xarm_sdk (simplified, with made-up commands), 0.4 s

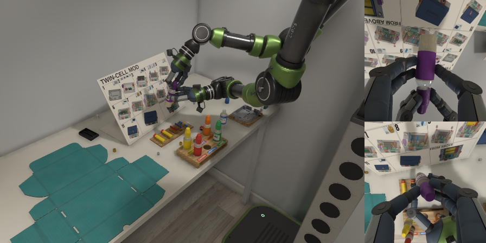R 575 183 1048, 33 1 -95, 3 -100 0, 12, tips 0 -15 144, 12 14 145, -12 15 146. L 579 186 999, 89 39 -23, -38 92 9, 25, tips 0 22 145, 12 -20 147, -12 -20 146. Base. Camera -121 891 1545, 55 -61 -57, -73 -69 3
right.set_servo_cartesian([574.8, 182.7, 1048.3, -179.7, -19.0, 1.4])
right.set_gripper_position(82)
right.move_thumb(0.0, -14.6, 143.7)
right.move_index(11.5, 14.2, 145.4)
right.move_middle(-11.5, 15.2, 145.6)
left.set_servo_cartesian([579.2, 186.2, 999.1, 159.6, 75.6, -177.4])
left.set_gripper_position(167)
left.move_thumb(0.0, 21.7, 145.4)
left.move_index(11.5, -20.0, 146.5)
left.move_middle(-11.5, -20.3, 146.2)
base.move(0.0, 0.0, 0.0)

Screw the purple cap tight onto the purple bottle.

right.set_servo_cartesian([576.0, 184.5, 1048.5, -173.9, -10.7, -40.1])
right.set_gripper_position(0)
right.move_thumb(0.0, 0.8, 136.8)
right.move_index(11.5, 2.1, 140.6)
right.move_middle(-11.5, 0.7, 139.6)
left.set_servo_cartesian([578.7, 186.4, 999.5, 164.3, 76.3, -167.4])
left.set_gripper_position(63)
left.move_thumb(0.0, 6.1, 139.6)
left.move_index(11.5, -5.2, 141.6)
left.move_middle(-11.5, -8.5, 142.3)
